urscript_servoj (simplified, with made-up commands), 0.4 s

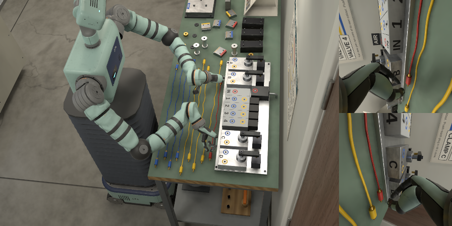R joints 40 28 -52 91 33 -122 78, 511 -230 46, -1 -71 -71, 100 -2 0, 0, tips 13 30 102, 14 47 103, 5 37 61. L joints 45 26 -58 88 38 -126 84, 510 197 45, 0 71 -70, -100 1 0, 6, tips 13 -26 103, 14 -51 104, 5 -37 62. Torso joints 330. Base. Camera 687 -1132 1615, -20 56 -80, 98 16 -13
right: servoj([0.7027, 0.4965, -0.9157, 1.5798, 0.5797, -2.1327, 1.3681])
right: rq_move(255)
right: set_thumb([0.013, 0.030, 0.102])
right: set_index([0.014, 0.047, 0.103])
right: set_middle([0.005, 0.037, 0.061])
left: servoj([0.7813, 0.4564, -1.0194, 1.5423, 0.6696, -2.1907, 1.4642])
left: rq_move(237)
left: set_thumb([0.013, -0.026, 0.103])
left: set_index([0.014, -0.051, 0.104])
left: set_middle([0.005, -0.037, 0.062])
set_torso([0.330])
set_base([0.000, 0.000, 0.0000])

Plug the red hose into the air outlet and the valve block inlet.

right: servoj([0.7024, 0.4953, -0.9240, 1.5648, 0.5722, -2.1112, 1.3667])
right: rq_move(222)
right: set_thumb([0.012, 0.023, 0.105])
right: set_index([0.012, 0.056, 0.106])
right: set_middle([0.005, 0.037, 0.062])
left: servoj([0.7794, 0.4592, -1.0308, 1.5335, 0.6578, -2.1632, 1.4620])
left: rq_move(224)
left: set_thumb([0.012, -0.023, 0.105])
left: set_index([0.013, -0.056, 0.106])
left: set_middle([0.005, -0.037, 0.063])
